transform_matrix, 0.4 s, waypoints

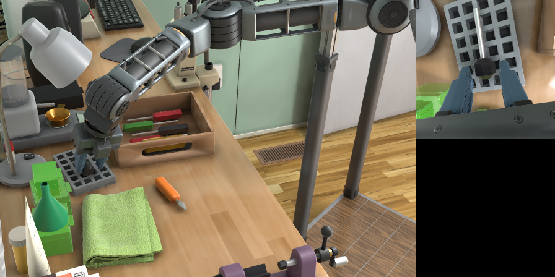R 975 -327 56, 1 -37 -93, -93 34 -15, 38. Camera 1602 559 878, -62 -53 -58, -66 75 3
matrix: -0.367 -0.930 0.014 0.975 -0.864 0.335 -0.375 -0.327 0.344 -0.150 -0.927 0.056; gripper: 0.038

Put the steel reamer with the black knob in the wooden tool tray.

matrix: -0.367 -0.930 0.015 0.976 -0.864 0.335 -0.375 -0.333 0.344 -0.150 -0.927 0.042
